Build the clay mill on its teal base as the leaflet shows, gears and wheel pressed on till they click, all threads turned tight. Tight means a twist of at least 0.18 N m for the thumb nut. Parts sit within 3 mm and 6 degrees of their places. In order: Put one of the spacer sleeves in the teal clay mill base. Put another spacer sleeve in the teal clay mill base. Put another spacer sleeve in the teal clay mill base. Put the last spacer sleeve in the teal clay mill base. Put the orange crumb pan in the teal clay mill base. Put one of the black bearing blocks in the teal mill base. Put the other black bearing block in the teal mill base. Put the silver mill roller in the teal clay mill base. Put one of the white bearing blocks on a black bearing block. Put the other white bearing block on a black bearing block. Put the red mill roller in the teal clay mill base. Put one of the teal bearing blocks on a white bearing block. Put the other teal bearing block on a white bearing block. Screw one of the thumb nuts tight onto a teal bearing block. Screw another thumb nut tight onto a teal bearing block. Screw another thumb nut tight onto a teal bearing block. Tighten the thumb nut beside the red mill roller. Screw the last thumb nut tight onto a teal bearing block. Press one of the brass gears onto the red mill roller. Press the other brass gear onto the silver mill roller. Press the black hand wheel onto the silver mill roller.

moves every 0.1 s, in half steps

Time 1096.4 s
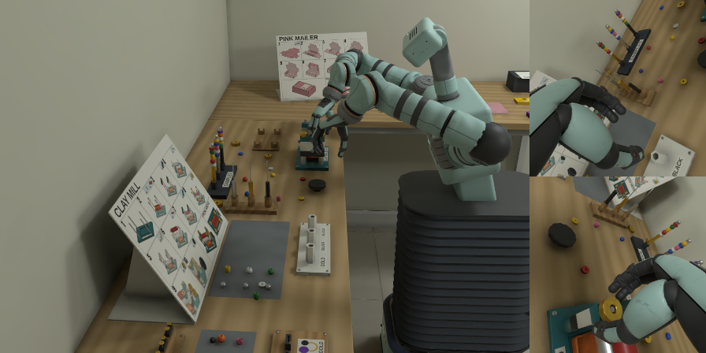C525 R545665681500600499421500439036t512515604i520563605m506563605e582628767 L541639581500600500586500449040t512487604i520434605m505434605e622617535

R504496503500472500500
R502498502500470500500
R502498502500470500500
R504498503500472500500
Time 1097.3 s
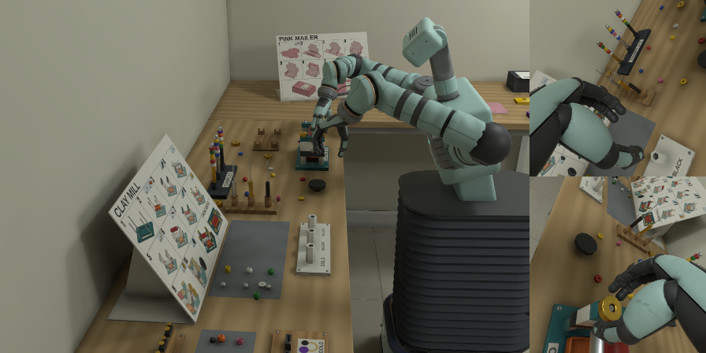C525 R545665681500600500442500419036t512515604i520563605m506563605e582633769 L541639581500600500586500449040t512487604i520434605m505434605e622617535

R504498503
hold
R504496503500494502500
R504496501500488502500
R502498500500494500500
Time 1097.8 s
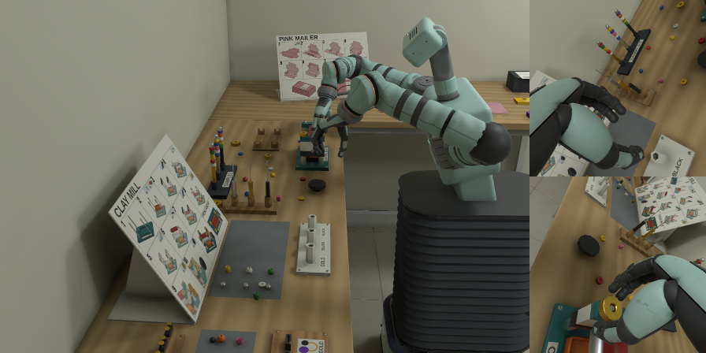C525 R545665681499600500446499416036t512515604i520563605m506563605e582634770 L541639581500600500586500449040t512487604i520434605m505434605e622617535

R502498502500506500500
R502496502500510500500
hold
hold
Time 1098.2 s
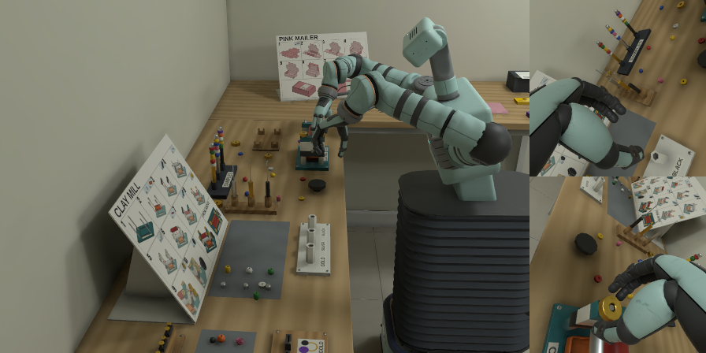C525 R545665682500600500442500418036t512515604i520563605m506563605e582633770 L541639581500600500586500449040t512487604i520434605m505434605e622617535

Rt500501500i500499500m500498500
Rt500506500i500494500m500493500
R504498501t500512500i500489500m500489500
Rm500494500
Rt500504500i500495500m500499500
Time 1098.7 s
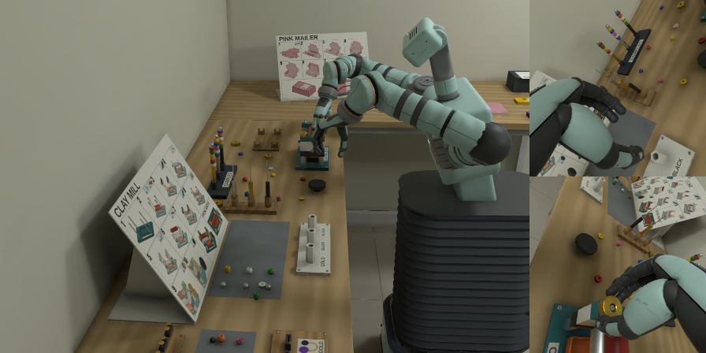C525 R545665681500600500442500418022t512521605i520555606m506556606e582633770 L541639581500600500586500449040t512487604i520434605m505434605e622617535

Rt501506498i500498499m499495498
Rt502517495i499493498m499489496
Rt503524491i498489496m499486494
R502496502500502500500
R502496502500522500500t503524491i498488496m500486494
R502498500500548500500t503525491m500485494
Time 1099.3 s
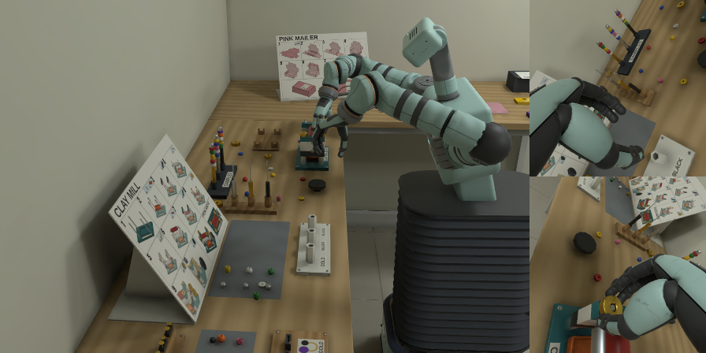C525 R545665682500600500437500422019t512523604i520554605m505555605e582632769 L541639581500600500586500449040t512487604i520434605m505434605e622617535

R502498500500564500500t504527489i498487495m499484493
R502496502500568500500i498488496
R502496502500560500500t508527489
R502496502500548500500t511527489
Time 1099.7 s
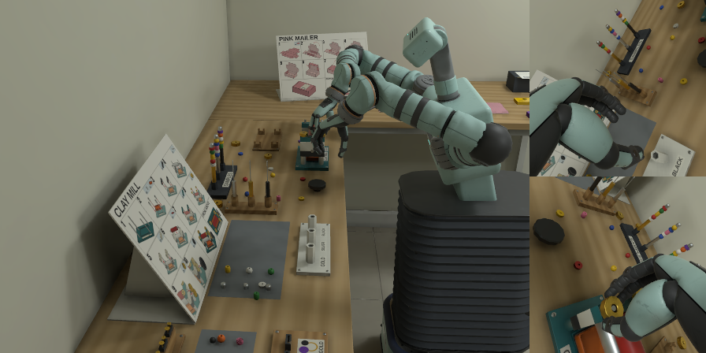C525 R545665681500600500409500459018t505524603i520552605m504556606e581623765 L541639581500600500586500449040t512487604i520434605m505434605e622617535

R502496502500540500500
R502496500500538500500t514526490m500483493
R502498502500528500500
R502498502
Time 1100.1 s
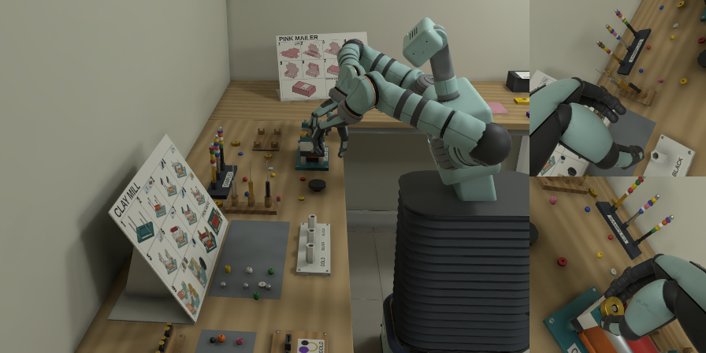C525 R545665681500600500401500484018t509524604i521552605m504556606e580617759 L541639581500600500586500449040t512487604i520434605m505434605e622617535

hold
hold
R502498502500518500500
R500498500500534500500t511530487i497487495m500480491
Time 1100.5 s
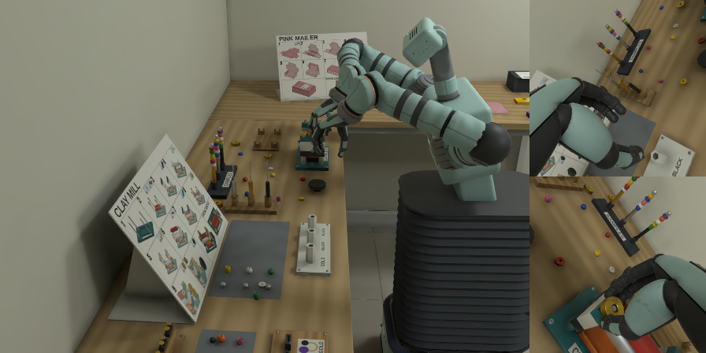C525 R545665681500600500401500490018t509524604i521552605m504556606e579616758 L541639581500600500586500449040t512487604i520434605m505434605e622617535

R500498500500538500500t511531486m500480490
R501498504500538500500t504528487m500479490e494476468
R505496507500538500500t495519491i498490496m499481492
R509494504500536500500t494509496m497484493
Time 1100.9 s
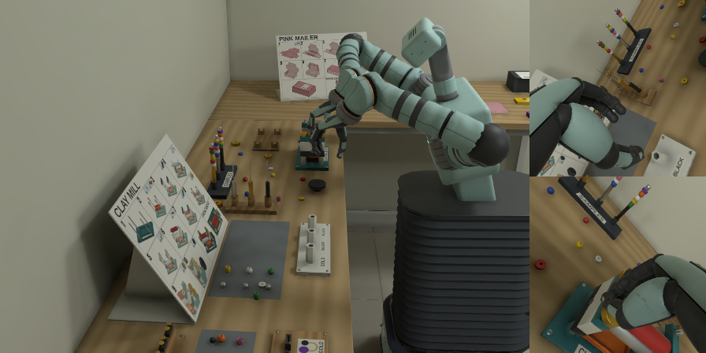C525 R543666680500600500402500518000t523543598i519547603m508552605e578609750 L540639581500600500586500449040t512487604i520434605m505434605e622616535

R510494502500536500500t493504499i500493498m497487495
R511496504500534500500t493498501i500497499m500490496
R511496504500522500500t493494503i501499500m500492497
Rt492491503i501500500m499492497
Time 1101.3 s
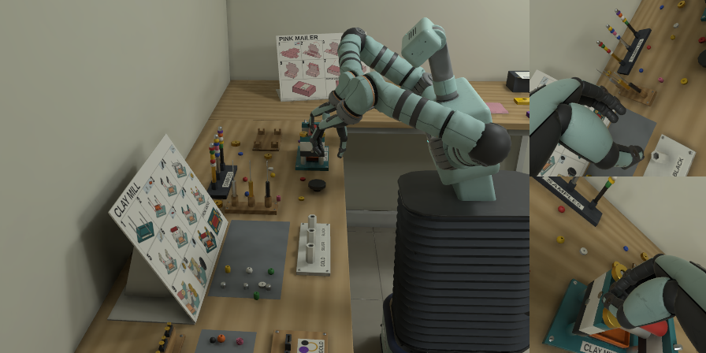C525 R543665680499600500408499540000t521542599i519547604m506553606e579604743 L541639581500600500586500449040t512487604i520434605m505434605e623616535

Rt492490504i500501500m499493498
Rt492488504m499494498
Rt492488505i500501500m499495498
Rt492484505i501504501m499499499
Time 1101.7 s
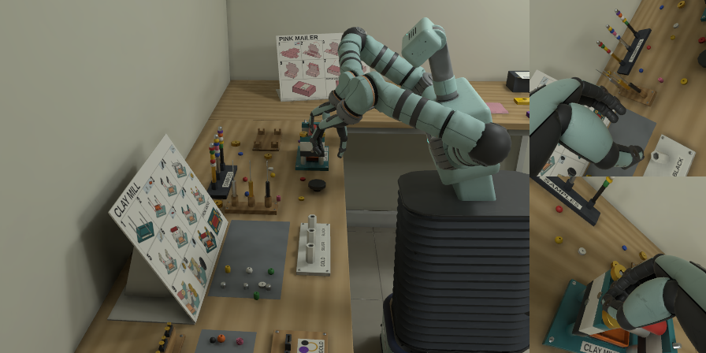C525 R543665680499600500408499540000t521540599i520550605m506554607e579603743 L541639581500600500586500449040t512487604i520434605m505434605e623616535

R511498504t492476505i501513501m500508499
R511498506t492471505i500517501m500513499
R511498506t491471504i500514500m500513499
Rt494482500
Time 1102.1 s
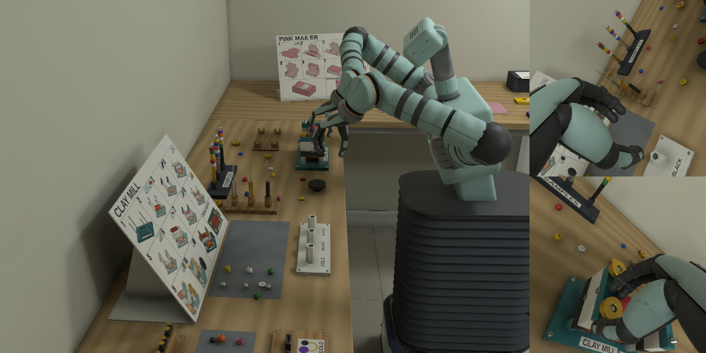C525 R545664681499600500408499540042t513512605i520567606m505567606e579603743 L542639581500600500586500449040t512487604i520434605m505434605e622616535

R500494500t498494500
R500484498t500499500m500501500
R500472500498498500500t501502500
R490460508498486500500
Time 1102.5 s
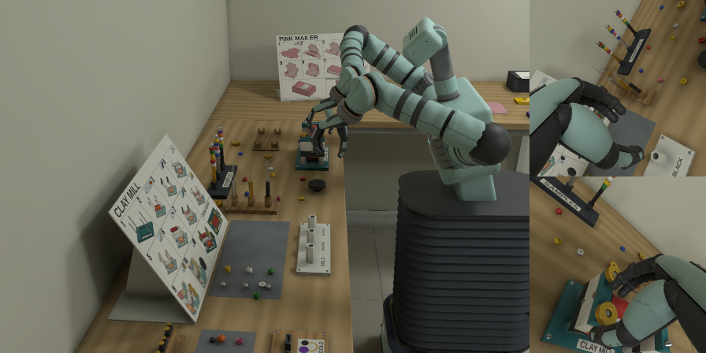C525 R544661680500600500408500538047t513509604i520568605m505569605e580602743 L541639581500600500586500449040t512487604i520434605m505434605e622616535

R476454518500474500500t500501500
R458468527500468500500
R445486532500466500500e489558547
R441504534500466500500e488566544
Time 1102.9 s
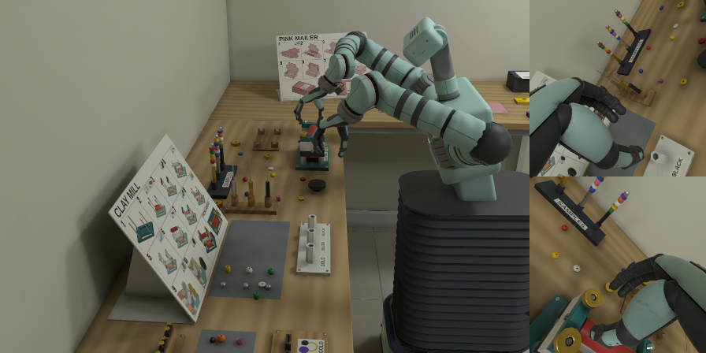C525 R533656686501600500401501515046t513510604i520568605m505569605e580609753 L541639581500600500586500449040t512487604i520434605m505434605e622616535

R443514534500468502500e490566541
R445520534500468502500
R445526532500466502500
R447530531500466502500
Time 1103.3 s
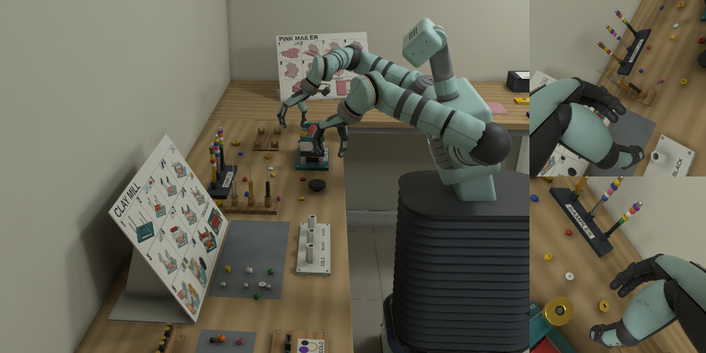C525 R521661693500600500401500490046t513510604i520568605m505569605e579623761 L541639581500600500586500449040t512487604i520434605m505434605e622617535

R449534531500466502500
R452536530500466502500
R452540528500466502500
R454542526500466502500
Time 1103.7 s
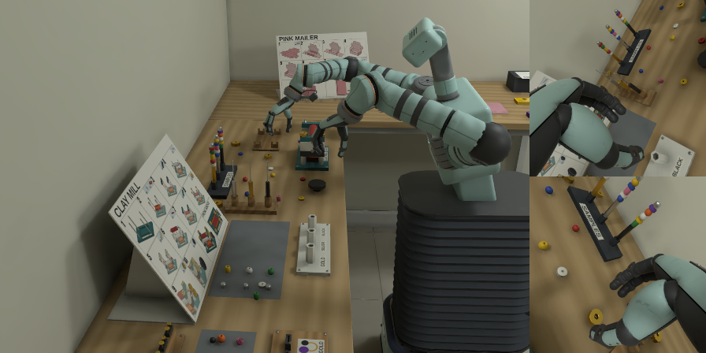C525 R509670699500600500406500465046t513510604i520568605m505569605e578634765 L541639581500600500586500449040t512487604i520434605m505434605e622617535

R456544526500466502500
R459546525500466500500
R463548522500466500500
R472544517500472502500
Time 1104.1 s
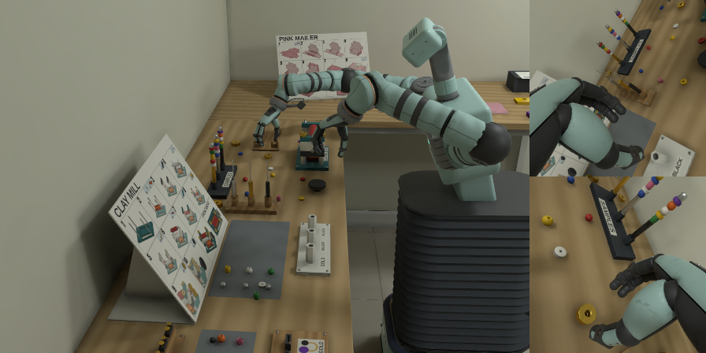C525 R500681704501600499418500442046t513510604i520568605m505569605e576645764 L541639581500600500586500449040t512487604i520434605m505434605e622617535

R484534511502480502500
R495518505502488502500
hold
hold
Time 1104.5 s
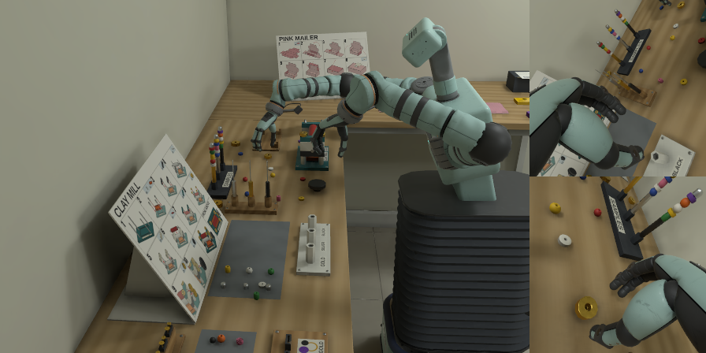C525 R498685705500600500423500436046t513510604i520568605m505569605e576649763 L541639581500600500586500449040t512487604i520434605m505434605e622617535

hold
R512516492t500503500i500497500m500497500
R517534485t500505500i500495500m500495500
R514534488t500505500m500495500
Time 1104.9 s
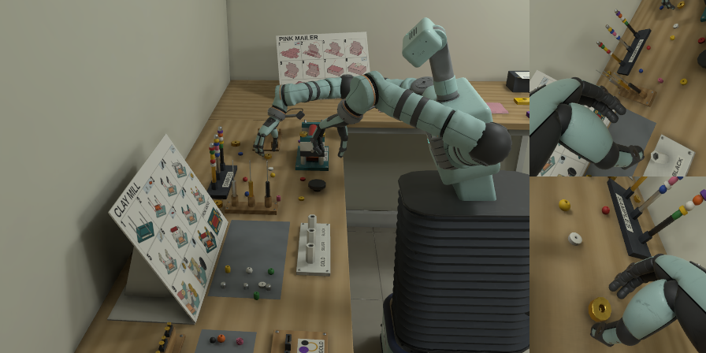C525 R500690703500600500423500437040t513513604i520565605m505566605e576651763 L541639581500600500586500449040t512487604i520434605m505434605e622617535

R507524495t500508499i499496499m500496499
R504512501t500501500i500499500m500498500
Rt500507499i500496499m500496499
Rt500498500i500501500m500500501
Rm500501500
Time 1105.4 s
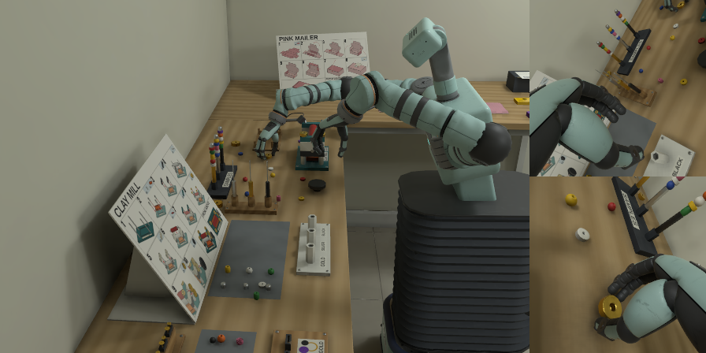C525 R501693702500600500423500437031t513518604i520562605m505562605e576653763 L541639581500600500586500449040t512487604i520434605m505434605e622617535

Rt500500501i500499501m500498501
Rt500508501i500492501m500491500
Rt500502500i500498500m500498499
Rt500510498i499495499m500494498
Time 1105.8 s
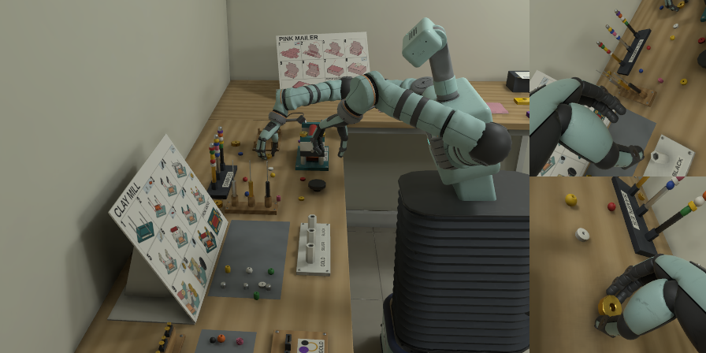C525 R501693702500600500423500437025t513520605i520558605m505558605e576653763 L541639581500600500586500449040t512487604i520434605m505434605e622617535

Rt499500500i500495500m500499500
Rt500505499i500496499m500497499
Rt501514496i500494498m500493497
Rt502521493i499492497m499491496
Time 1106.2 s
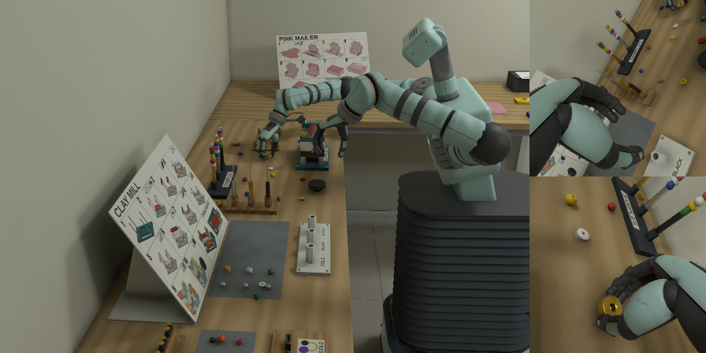C525 R501693702500600500423500437020t513523604i520555605m506556604e576653763 L541639581500600500586500449040t512487604i520434605m505434605e622617535

Rt502516496i499494499m500493498
Rm500492498
Rt501515496
Ri499493498
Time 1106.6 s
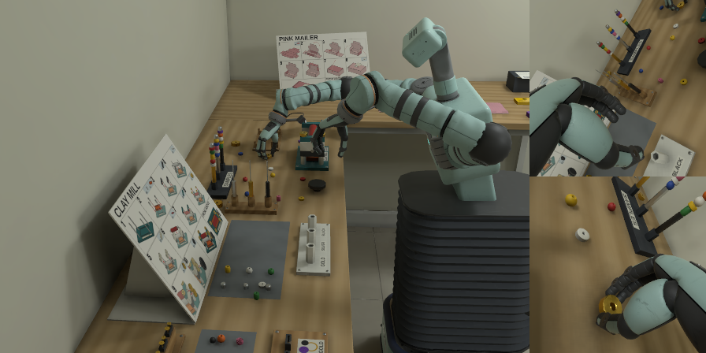C525 R501692702500600500423500437020t513524604i520556605m506557605e576653763 L541639581500600500586500449040t512487604i520434605m505434605e622617535

hold
R502496500
R502484500
R504466503
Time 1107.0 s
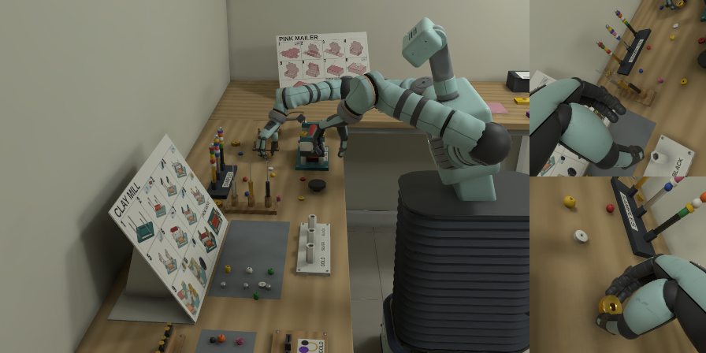C525 R501691702500600500423500437020t513523604i520555605m506557605e576652763 L541639581500600500586500449040t512487604i520434605m505434605e622617535

R509440506500490500500
R519416508500478498500
R536408515500472498500
R553412522500470500500t501517494i499492497m499490496
